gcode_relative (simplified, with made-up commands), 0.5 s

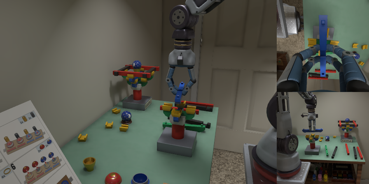R 637 -108 1008, 1 0 -100, 99 13 1, 12, tips 19 -13 147, 18 15 147, -18 14 146, -18 -14 146. Base. Camera 494 672 1263, 35 -88 -32, -93 -36 -2

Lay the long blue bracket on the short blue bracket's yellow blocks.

G91 G1 X-0.4 Y3.3 Z-14.8 A-0.2 B0.2 C-3.5 S0.0
